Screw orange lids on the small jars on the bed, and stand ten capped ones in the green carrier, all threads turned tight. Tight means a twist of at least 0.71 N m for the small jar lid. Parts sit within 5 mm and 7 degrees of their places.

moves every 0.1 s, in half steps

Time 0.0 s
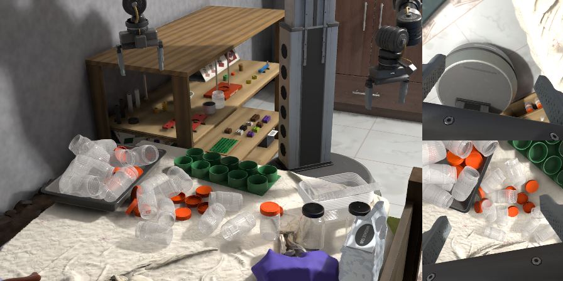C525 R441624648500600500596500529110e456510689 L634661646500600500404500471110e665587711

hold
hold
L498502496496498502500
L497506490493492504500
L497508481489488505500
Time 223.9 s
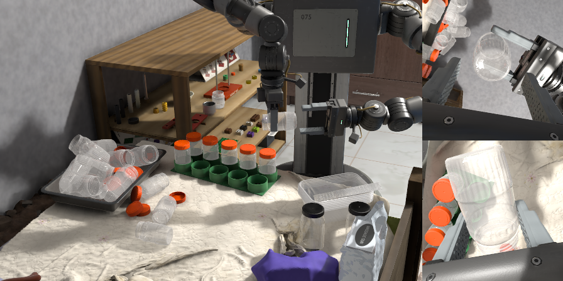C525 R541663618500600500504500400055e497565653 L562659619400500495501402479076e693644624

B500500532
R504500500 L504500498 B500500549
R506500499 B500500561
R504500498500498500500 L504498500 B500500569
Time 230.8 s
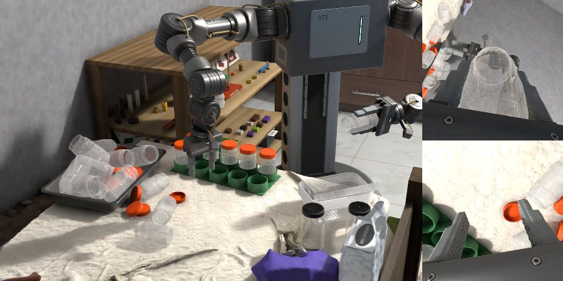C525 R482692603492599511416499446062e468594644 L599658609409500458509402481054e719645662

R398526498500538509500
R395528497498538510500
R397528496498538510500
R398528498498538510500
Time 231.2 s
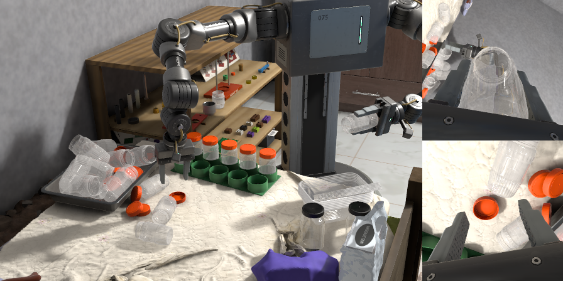C525 R461698602489598514405494471062e466599646 L599658609409500458509402481054e719645662

R397526496498538510500e503536492
R395528497496538509500e504542491
R395530497496538509500e516548483
R404528497498536510500e532556466
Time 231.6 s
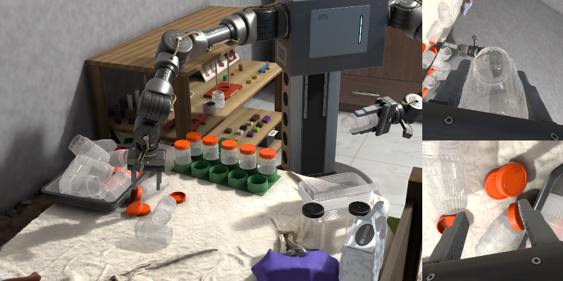C525 R442703602488598515401488495062e468607643 L599658609409500458509402481054e719645662

R419526499498532510500e547564456 Le502498495
R438522498497530508500
R462516499495534507500
R480512497494544510500e532540479
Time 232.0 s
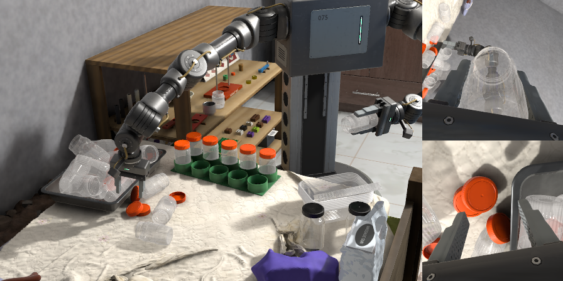C525 R428708602486598517404483523062e477620635 L599659609409500458509402481054e719645661

R492504497490560512500e520528487
R499500498489578514500
R500500500486596516500e514518493
R501500497485604519500e506506499
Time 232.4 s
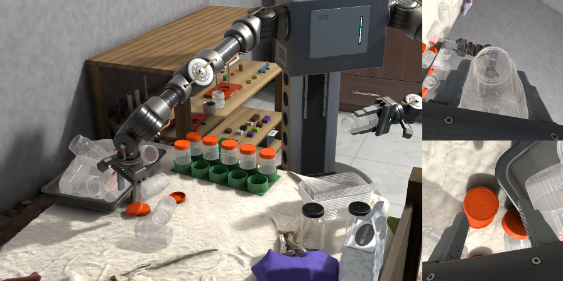C525 R427708602486598516437478574062e482625633 L599659609409500458509402481054e719645661

R500500500483610520500e500500500
R502500499486600516500e499498503
R501500502488578513500
R500498500493550508500
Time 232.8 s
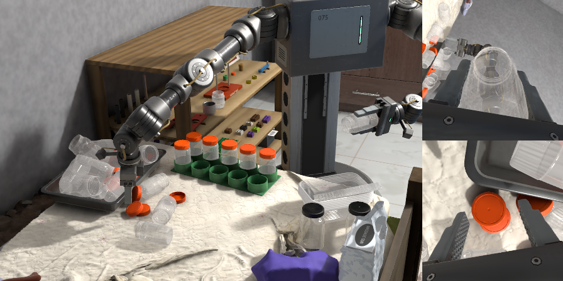C525 R427708602486598516492482598062e482625633 L599658609409500458509402481054e719645661

R500500500496524505500
hold
hold
hold
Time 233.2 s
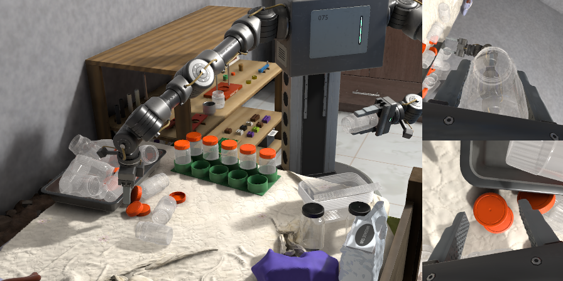C525 R427708602486598516503484599062e482626633 L599658609409500458509402481054e719645661

R506502499499500498500e493492504
R513506500495502496500e481486512
R520516499493502495500e465482524
R520524499490502494500e456486536
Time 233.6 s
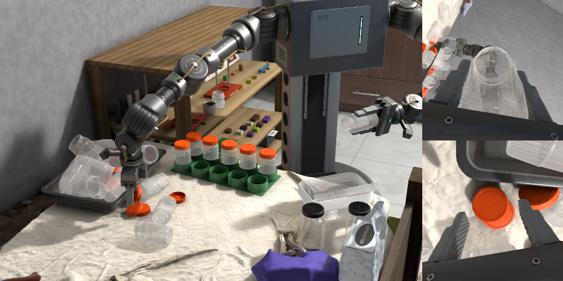C525 R430711601489599513503487599062e478624635 L599659609409500458509402481054e719645661

R514534497e470494529
R509542500494500496500e488516515
R505544502e504528500
R497534504
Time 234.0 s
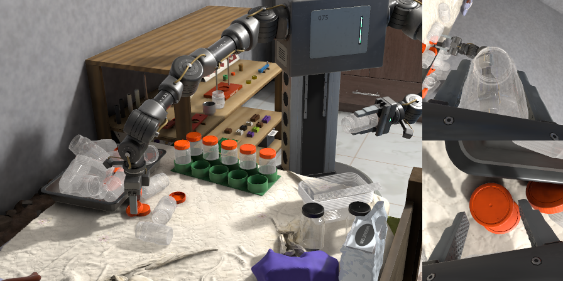C525 R432719601491599509503491600062e475626639 L599659609409500458509402481054e719645661

R499524503
R499514503
hold
hold
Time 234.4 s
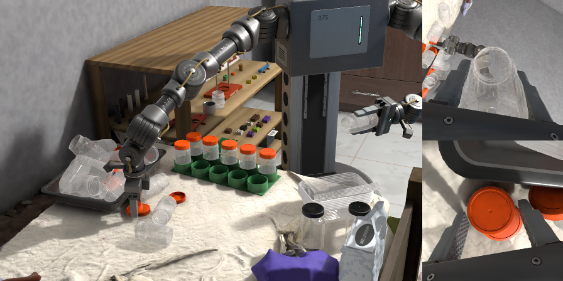C525 R431722602491599509503491600062e477629638 L599658609409500458509402481054e719645661

hold
R500500500500500500460
R500500500500500500460
R500500500500500500460
hold
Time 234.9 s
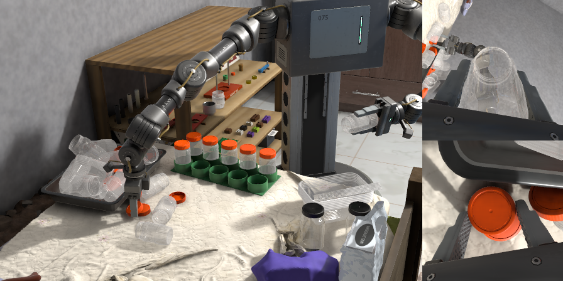C525 R431722602491599509503491600055e477629638 L599658609409500458509402481054e719645661

R500498500500500500490
R500500500500500500490
R502494499500500500490
R502486499
R504470498
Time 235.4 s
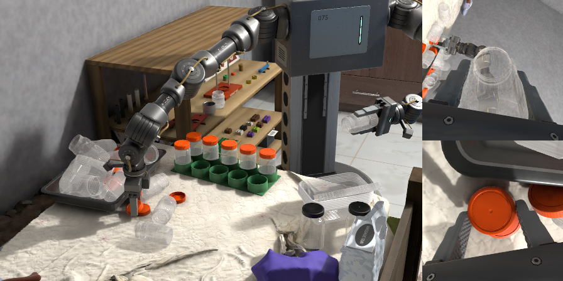C525 R431720602491599509503491600055e476628638 L599658609409500458509402481054e719645661

R505452497501500497500
R513434500502496490500
R527426504502494486500
R546430510501490479500e456436536
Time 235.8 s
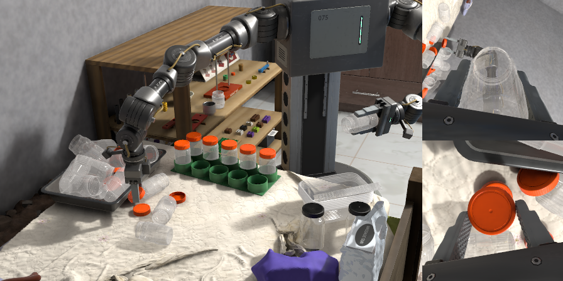C525 R434709601496599510500490600055e471618641 L599659609409500458509402481054e719645661

R568440519502488474500e455438543
R591454528502486470500e456448550
R604466532501486470500e458464559
R611470533501488470500
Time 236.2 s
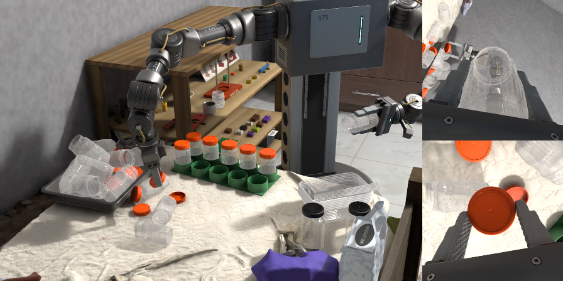C525 R454697607516598511487491599055e461607652 L599658609409500458509402481054e719644661

R612472535500488469500
R614470534499486467500
R614470534497486468500
R614470534498488470500
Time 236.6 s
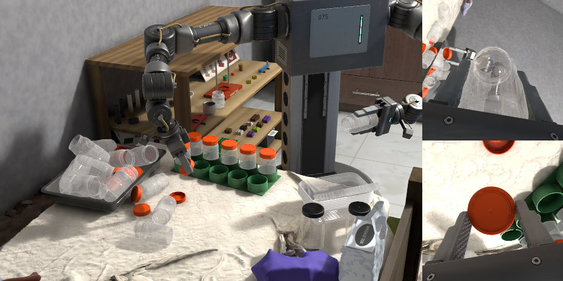C525 R477691614535593512477496597055e455606662 L599659609409500458509402481054e719644661

R616468533497488468500
R615468531495488469500
R612466526494488467500
R610462513494490467500
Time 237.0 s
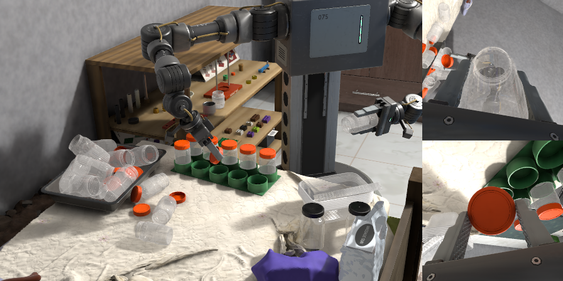C525 R500684620553584513468506595055e452606669 L599658609409500458509402481054e719644661

R607456499494490467500
R602452484493490468500 L496500500
R602446471491490469500 L486500503
R602442462491490469500 L466500504500502500500
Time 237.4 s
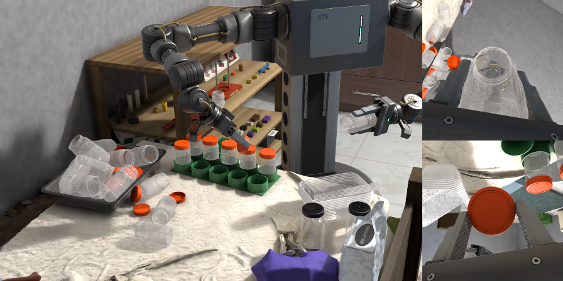C525 R521674616569572513464518591055e453607667 L597658609409500458509402481054e718645661

R600440458491492469500 L446500505
R596442460491492469500e517498462 L428500508500504500500
R596444464489494470500 L413500511499506498500e433510465
R594450472487494471500 L411500510499506498500e425506464
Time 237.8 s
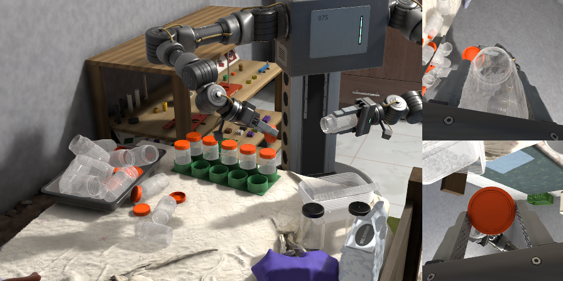C525 R542662609581557512464532588055e457606659 L581658611408500461508402481054e708648655

R586460483489496474500 L414498508500504500500e426506470
R567476495494496479500 L428500508502504499500
R546486501495498485500 L447500507
R525494505497500490500 L469500505500502500500
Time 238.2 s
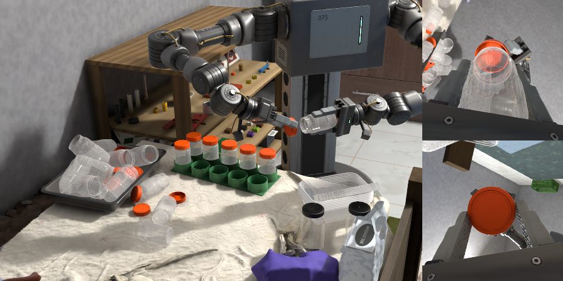C525 R554657608588546512467542585055e459608655 L568659612407500463507402480054e695649650

R511498503
hold
L502500499
hold
R503500501
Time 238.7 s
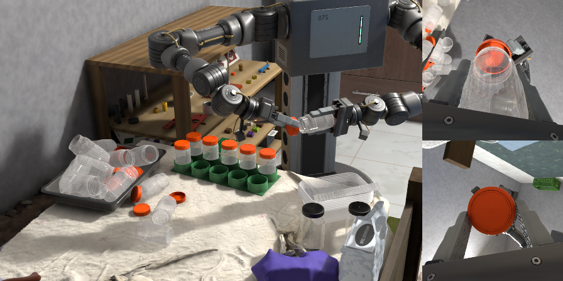C525 R555657608589545512467542585055e459609655 L567659612407500464508402480054e693649650

R508502503500502496500
R516502505503504492500
R522504507505506488500
R525502510505504488500
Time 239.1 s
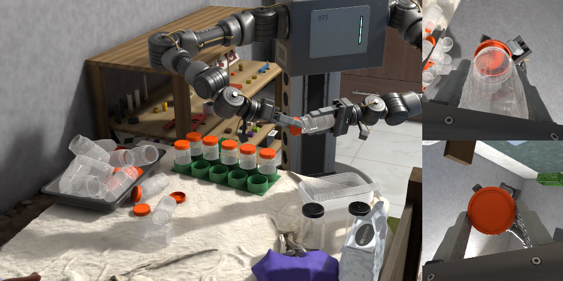C525 R558658609591540511472542586055e459611656 L567659612407500464508402480054e693649650

R525500510503502492500
R520498508
R514500506
L500498500487500496500
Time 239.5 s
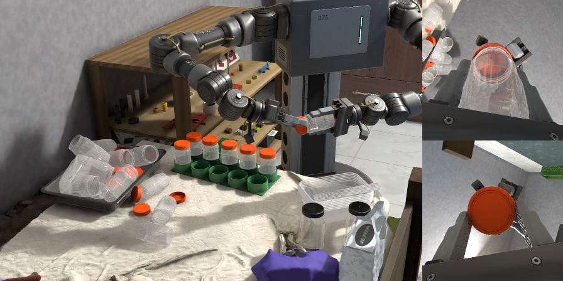C525 R561658610592537510474542587055e459612655 L567659612407500464508402480054e693649650

R506500504 L497498499463500485500
L497498499435500475500e495474485
R504500503502500499500 L496500500411500467500
L496500500399498461500e489464479
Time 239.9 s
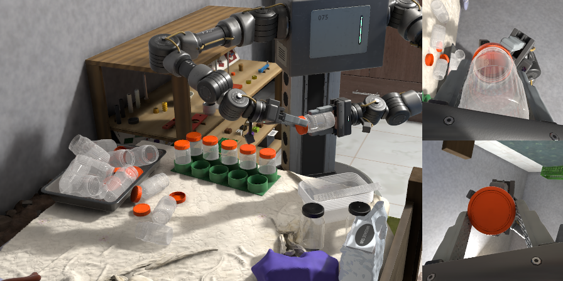C525 R562658610592537510474542587055e459612655 L567659612407500464492402521054e693645648

L496500497394498460500
L496500497394500460500e487462480
L497500499393498458500
L497500499394498460500e484462481
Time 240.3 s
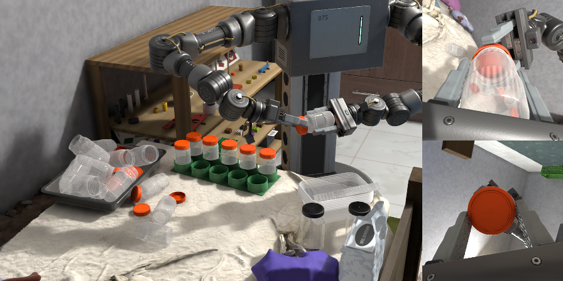C525 R562658610592537510474542587055e459612655 L567658612406500465470448580054e691638644

L497500499393498458500
L498500496404498461500e483464484
L498500496419496469500
L498500496444496479500
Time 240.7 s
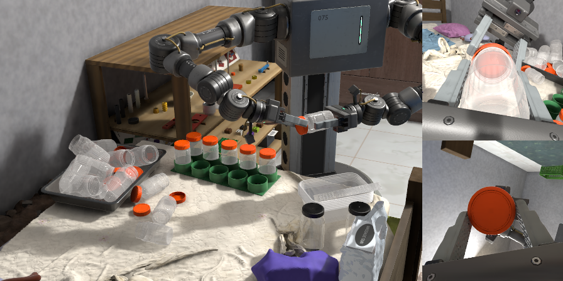C525 R562658610592537511473542587055e460612655 L567658612406500465466518592054e689631641

L498500496473496491500
hold
hold
hold
R504500503501502497519
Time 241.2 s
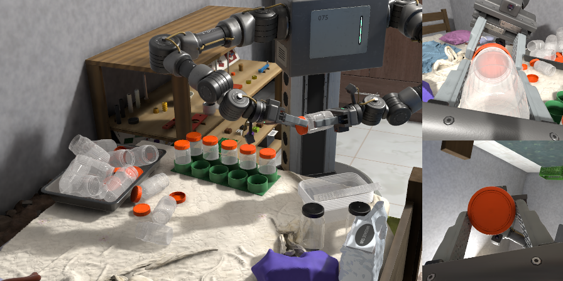C525 R562658610592537511473542587055e460612655 L567659612406500465467530590054e688630641

hold
hold
L498498496498496501500
hold
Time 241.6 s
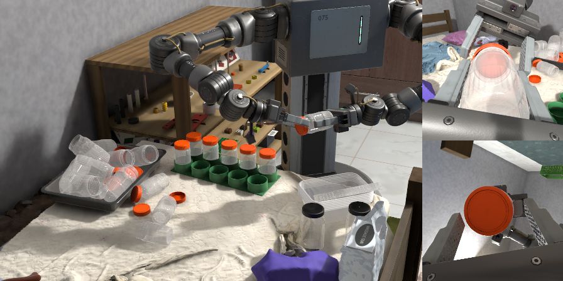C525 R562658611593536511474542587074e460613655 L567658612407500464465530589054e688631641

R499498498500502500500
R500500500502500499500
R500500500500496496500
R500502500501492488500
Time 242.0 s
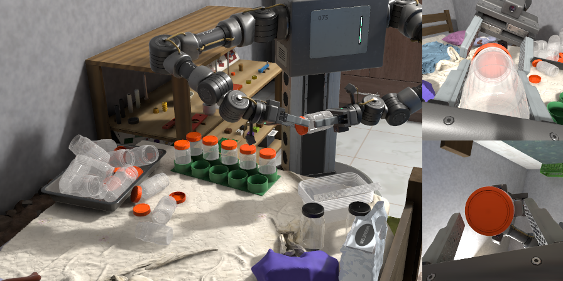C525 R562658610593534512473542587074e460613655 L567658612407500464465530589054e688631641

R500502500502488481500
R502502499502482477500
R503502501503478471500
R503502501502478470500
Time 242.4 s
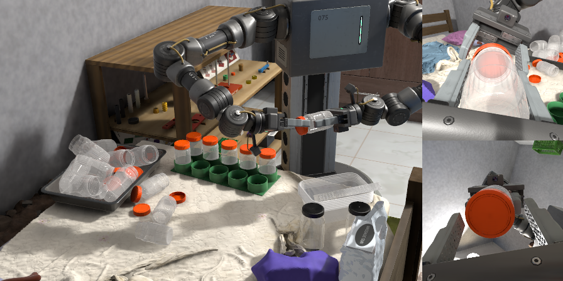C525 R563659611595517525470545584074e463617651 L567658612407500464465530589054e688631641

R500502500503480471500
R500500500498482474500
R500500500488486477500
R500500500468492476500
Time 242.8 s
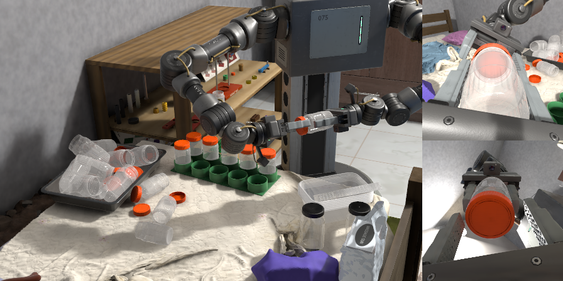C525 R562659610593501536470556577074e468624646 L567658612407500464465530589054e688631641

R500500500446496474500
R501500502424500469500
R500500500408500464500
R500500500397500461500e503482492
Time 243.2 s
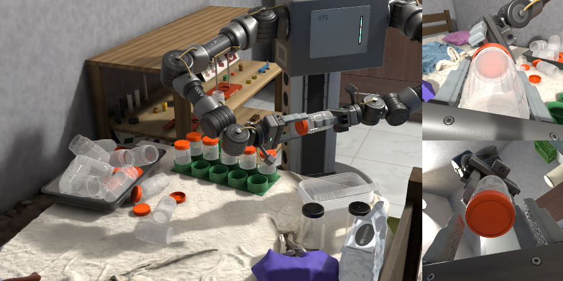C525 R562659610593500537487594532074e469623645 L567658612407500464465530589054e688631641

R500498500394500460500
R501498502396500459500
R501500502396500459500
R500500500393500458500
